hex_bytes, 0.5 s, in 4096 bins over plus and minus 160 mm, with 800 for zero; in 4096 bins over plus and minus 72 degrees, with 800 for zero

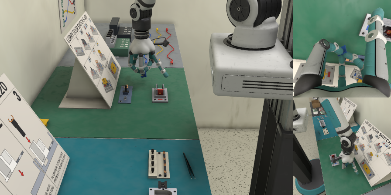R -7 566 1442, 5 100 -3, -69 1 -73, 4, tips 0 -9 133, 97 -31 142, 7 8 133, -7 8 134, -97 -32 142. Camera 1442, 1 43 90, 100 -1 0

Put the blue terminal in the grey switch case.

CAE9277E87EE8973CAFFF800800800800800800800800800800800800800800800
